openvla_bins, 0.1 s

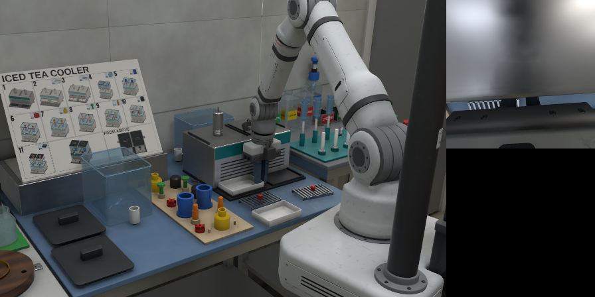R 113 93 1633, -3 94 35, 81 -19 55, 13. Camera 691, 2 -94 -35

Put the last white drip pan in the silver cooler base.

130 119 120 128 128 128 42
